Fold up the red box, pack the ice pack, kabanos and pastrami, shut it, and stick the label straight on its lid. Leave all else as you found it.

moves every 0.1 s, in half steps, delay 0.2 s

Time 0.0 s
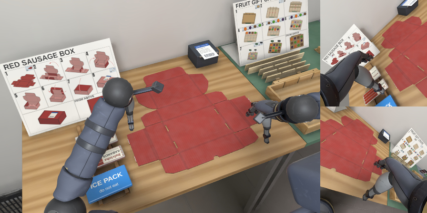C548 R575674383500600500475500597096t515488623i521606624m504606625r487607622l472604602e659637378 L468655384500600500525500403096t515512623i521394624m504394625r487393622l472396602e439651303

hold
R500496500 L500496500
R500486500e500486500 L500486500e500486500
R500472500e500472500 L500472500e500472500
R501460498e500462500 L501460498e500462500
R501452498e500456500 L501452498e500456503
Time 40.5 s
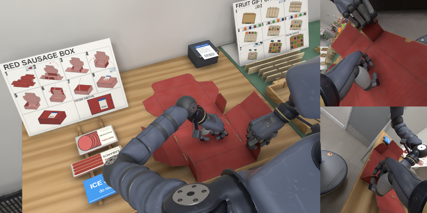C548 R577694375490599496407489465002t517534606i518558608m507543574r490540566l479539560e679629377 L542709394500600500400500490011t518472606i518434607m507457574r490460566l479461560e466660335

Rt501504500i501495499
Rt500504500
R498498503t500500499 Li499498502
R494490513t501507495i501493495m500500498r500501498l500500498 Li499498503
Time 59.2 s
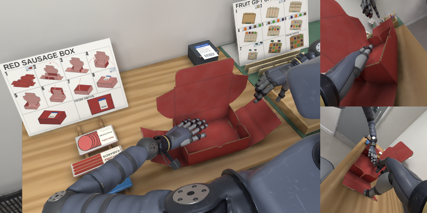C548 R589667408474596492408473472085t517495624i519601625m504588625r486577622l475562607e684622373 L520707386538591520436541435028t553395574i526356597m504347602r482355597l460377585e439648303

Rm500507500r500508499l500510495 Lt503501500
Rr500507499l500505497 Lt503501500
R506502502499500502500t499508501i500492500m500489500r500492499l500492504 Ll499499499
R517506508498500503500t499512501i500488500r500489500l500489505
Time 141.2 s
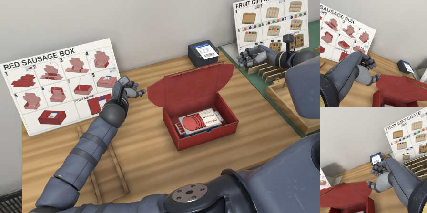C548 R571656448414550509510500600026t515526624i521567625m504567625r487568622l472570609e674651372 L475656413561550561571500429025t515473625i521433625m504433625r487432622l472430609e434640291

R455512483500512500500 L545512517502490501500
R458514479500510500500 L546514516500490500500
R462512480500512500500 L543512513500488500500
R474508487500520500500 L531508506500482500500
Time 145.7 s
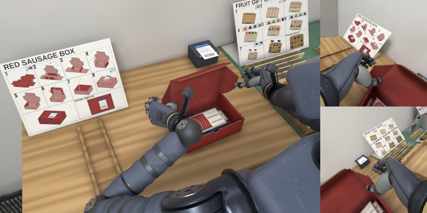C548 R570661428430553548555497584049t515515624i521579625m504579625r488579622l473581610e657675362 L496661400520552583597504475049t515485625i521421625m504420625r487421621l472419609e453667307

R514496514506466492500e563430504 L483494502498534509500
R510496513505466491500e555426508 L482494504498534509500
R510494513505466491500 L482494504498536509500
R510494513506464492500 L483494502500536510500
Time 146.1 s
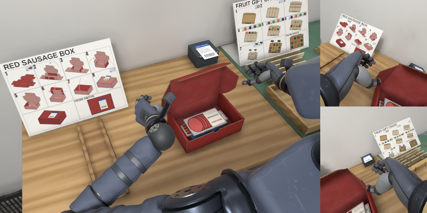C548 R575660431423556530530490595050t515514624i521579625m504579625r488579622l473581610e675660362 L490660399537556574586510450050t515486625i521421625m504421625r487421621l472418609e441654294

R510494513506464492500 L483494502499536512500
R509494515506466492500 L485494503497536510500
R506496515505466494500 L485494506498534509500
R504496514505466494500 L488496509501534508500
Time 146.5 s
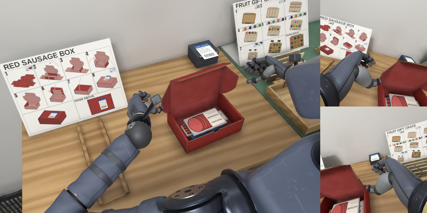C548 R576659433421560511503485599050t515514624i521579625m504579625r488579622l473581610e684643364 L487659399551560561568515429049t515486625i521421625m504421625r487421621l472418609e434642286

R502496514507466495500 L490498510502534507500
R499498514505468497500 L491498511502532507500
R497498513507472498500 L493498512502528507500
R494498511507474498500 L496498512503526505500e492462519
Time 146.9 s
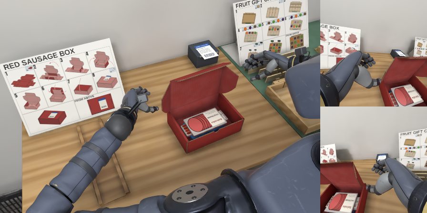C548 R577658436423564494477481595050t515514624i521579625m504579625r488579622l473581610e685632368 L485658400561564546546519413049t515486625i521421625m504421625r487421621l472418609e432633284

R493498509507474498500 L496498512503526505500e495472522
R493498509506474499500 L494498513503524505500e500496520
R493500509504474498500 L499500512502524504500e504518521
R486500512505472497500 L502498517502528504500e508532529
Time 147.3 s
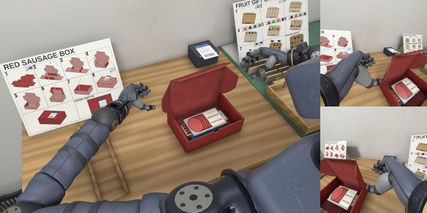C548 R577658438427566481457478588050t515514624i521579625m504579625r488579622l473581610e681635372 L484658403567566535527523406049t515486625i521421625m504421625r487421621l472418609e430626288

R478498515507470498500 L507498526503530505500
R464500517506472499500 L517500536503528505500
R448502518504476501500 L526502548503526502500
R440504519503478500500 L531502555503524502500
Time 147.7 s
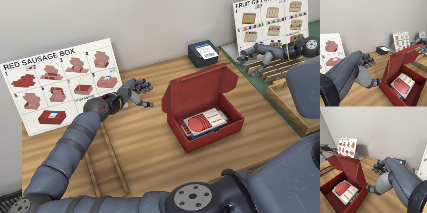C548 R574658440433568469439475575050t515514624i521579625m504579625r488579622l473581610e673642378 L484657406570568522506525403049t515486625i521421625m504421625r487421621l472418609e432631295

R438502517503480500500 L534502554502520501500
R452502513502486501500 L526502541502514501500
R475500506500494500500 L514502521
R492498501 L505498507
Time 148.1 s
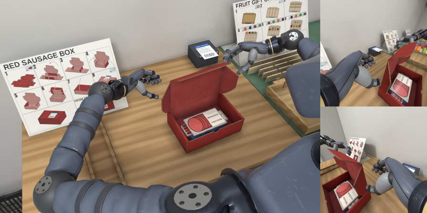C548 R562658444440569459427473563050t515514624i521579625m504579625r488579622l473581610e657647389 L491658417572568510488527404049t515486625i521421625m504421625r487421621l472418609e437638312

L503498500500500500500
hold
hold
hold
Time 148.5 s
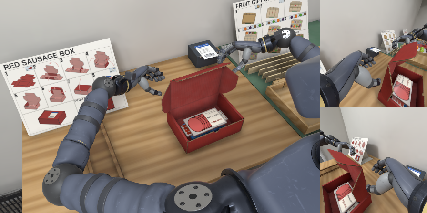C548 R558658445441568457425473561050t515514624i521579625m504579625r488579622l473581610e653647391 L493658420572569508485527405049t515486625i521421625m504421625r487421621l472418609e439638316

hold
R496500482502494501500 L506498482502494501500
R490500464502488501500 L516500467502490501500
R485500458 L522500466502492501500
